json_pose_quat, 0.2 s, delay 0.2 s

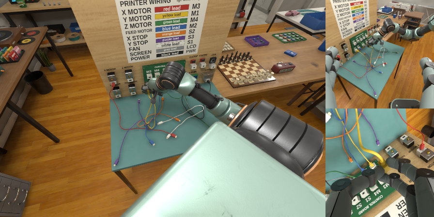R 507 -347 253, 61 -5 -79, 67 57 48, 0, tips 0 -1 139, 12 18 146, -12 2 142. L 430 127 554, 0 -96 -29, -100 0 0, 126, tips 0 75 145, 12 -74 147, -12 -74 147. Base. Camera 108 -52 747, 45 -42 -78, -68 -73 0
{"right": {"position": [0.507, -0.347, 0.253], "rotation": [0.294, 0.445, 0.836, 0.129], "gripper": 0.000, "thumb": [0.000, -0.001, 0.139], "index": [0.012, 0.018, 0.146], "middle": [-0.012, 0.002, 0.142]}, "left": {"position": [0.430, 0.127, 0.554], "rotation": [0.422, 0.568, -0.567, 0.421], "gripper": 0.126, "thumb": [0.000, 0.075, 0.145], "index": [0.012, -0.074, 0.147], "middle": [-0.012, -0.074, 0.147]}, "base": [0.000, 0.000, 0.000]}

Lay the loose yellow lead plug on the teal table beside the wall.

{"right": {"position": [0.544, -0.363, 0.223], "rotation": [0.308, 0.500, 0.802, 0.113], "thumb": [0.000, 0.020, 0.123], "index": [0.012, -0.007, 0.136], "middle": [-0.012, -0.005, 0.138]}, "left": {"position": [0.431, 0.128, 0.554], "rotation": [0.423, 0.569, -0.567, 0.420]}}
